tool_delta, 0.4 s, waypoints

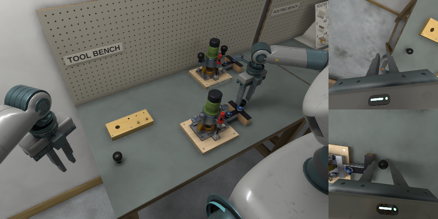R 388 709 761, 0 100 0, 88 0 48, 54. L -302 590 346, 0 100 0, 52 0 85, 26. Base. Camera 761, 0 71 70, 100 0 0

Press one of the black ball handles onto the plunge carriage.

R500500513500500500500 L500500500500500500500 B500500500
